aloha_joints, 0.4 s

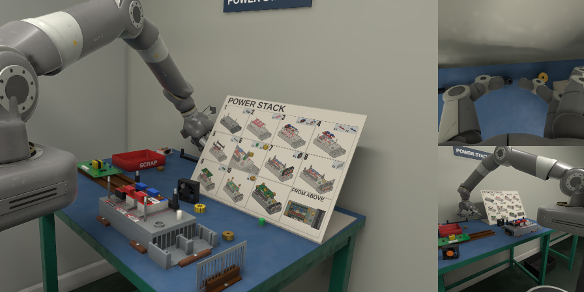R joints -15 62 -3 63 -43 40 139, 876 100 51, 47 -24 -85, -37 -93 5, 26, tips 0 -25 157, 30 122 159, 0 24 160, -30 124 157. Torso joints 748. Base. Camera -209 -564 391, 84 49 -24, 52 -85 6
[-0.263, 1.083, -0.052, 1.102, -0.744, 0.692, 2.422, 0.17, 0.000, -0.025, 0.157, 0.030, 0.122, 0.159, 0.000, 0.024, 0.160, -0.030, 0.124, 0.157, 0.748, 0.000, 0.000, 0.000]

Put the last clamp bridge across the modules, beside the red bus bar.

[-0.266, 1.113, -0.060, 1.093, -0.740, 0.668, 2.439, 0.17, 0.000, -0.025, 0.157, 0.030, 0.125, 0.157, 0.000, 0.024, 0.160, -0.030, 0.124, 0.157, 0.748, 0.000, 0.000, 0.000]
